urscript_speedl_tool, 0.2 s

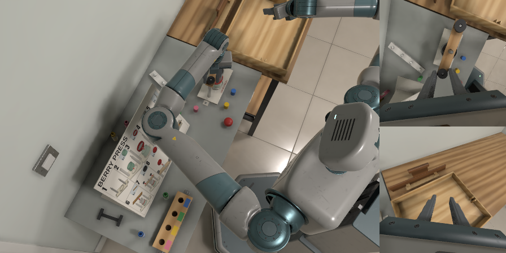R 349 1262 1012, -28 77 57, 90 0 44, 42. L 87 1272 683, 0 100 0, 100 0 6, 38. Base. Camera 1434, 0 93 36, 100 0 0

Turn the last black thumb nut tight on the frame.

speedl(in_tool([0.000, 0.000, 0.000, 0.00, 0.00, 0.00]), a=5) # right
rq_move(172) # right
speedl(in_tool([0.001, 0.002, 0.003, 0.00, 0.00, -2.06]), a=5) # left
rq_move(179) # left
set_base([0.000, 0.000, 0.00])
